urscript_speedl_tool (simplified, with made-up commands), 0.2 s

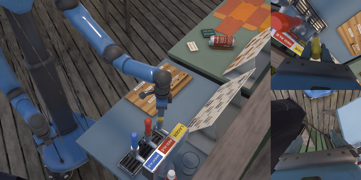R -468 1191 662, 0 100 0, 84 0 54, 94. L 85 1025 748, 0 100 0, 6 0 100, 33. Base. Camera 1341, -3 76 65, 100 4 0

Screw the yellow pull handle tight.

right: speedl(in_tool([0.000, 0.000, 0.000, 0.00, 0.00, 0.00]), a=5)
right: rq_move(0)
left: speedl(in_tool([0.000, -0.002, 0.000, -0.03, 0.03, 2.17]), a=5)
left: rq_move(252)
set_base([0.000, 0.000, 0.00])
